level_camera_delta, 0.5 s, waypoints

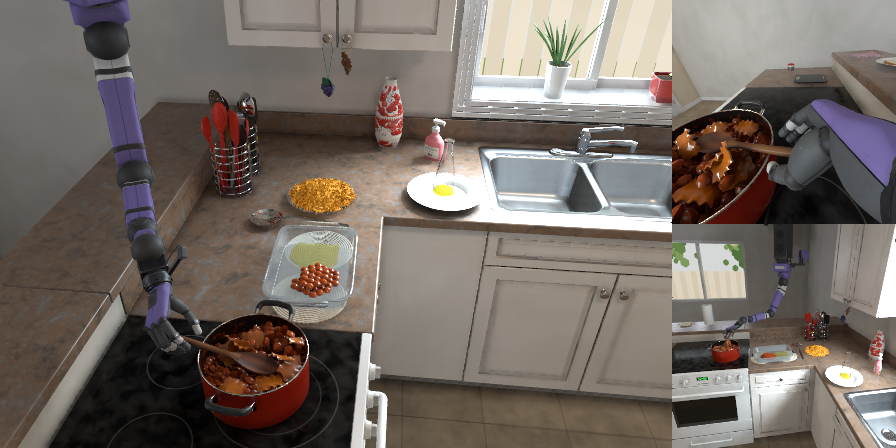R -327 899 897, 65 72 -24, -26 -9 -96, 42, tips 15 19 122, 21 76 123, 4 76 123, -13 76 119, -28 78 107. Base. Camera 1032, 0 55 83, 100 0 0

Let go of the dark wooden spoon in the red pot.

R501507499500499501501t500498500i500500500m500499500r500500500 B500500500
